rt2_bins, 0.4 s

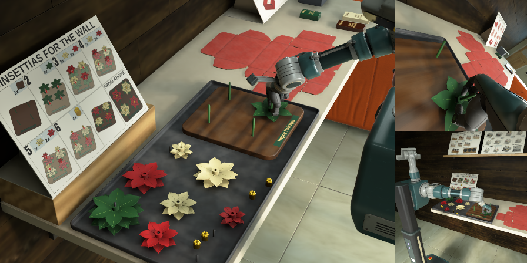R 473 -503 25, 0 -1 -100, 55 -84 0, 12, tips 18 27 107, 18 64 107, 6 44 65, -10 42 58, -22 41 52. Base. Camera 32 806 955, 38 -71 -60, -88 -47 -1

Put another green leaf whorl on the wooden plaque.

0 127 128 147 128 128 128 215 128 130 127 128 129 128 128 128 133 128 127 134 129 127 132 128 128 128
